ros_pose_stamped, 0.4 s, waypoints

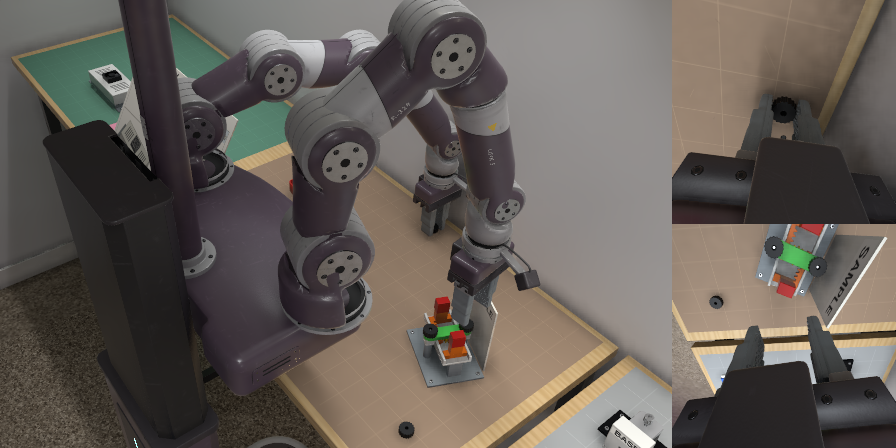R 291 -267 188, 0 1 -100, 99 12 0, 47. L 533 53 14, 0 0 -100, 100 0 0, 25. Base. Camera -348 -738 1001, 47 60 -65, 80 -60 1
right_pose: {position: {x: 0.2913, y: -0.2672, z: 0.1884}, orientation: {x: -0.664, y: -0.748, z: -0.001, w: 0.004}}
right_gripper: {position: 0.0473}
left_pose: {position: {x: 0.5330, y: 0.0533, z: 0.0142}, orientation: {x: -0.706, y: -0.708, z: 0.001, w: 0.002}}
left_gripper: {position: 0.0247}
base: {forward: 0.0000, left: 0.0000, turn_left: 0.000}

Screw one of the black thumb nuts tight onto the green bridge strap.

right_pose: {position: {x: 0.2912, y: -0.2669, z: 0.1886}, orientation: {x: -0.664, y: -0.748, z: -0.001, w: 0.004}}
left_pose: {position: {x: 0.5110, y: 0.0574, z: 0.0442}, orientation: {x: -0.659, y: -0.752, z: -0.004, w: 0.002}}
left_gripper: {position: 0.0000}
base: {forward: -0.0002, left: 0.0000, turn_left: 0.000}
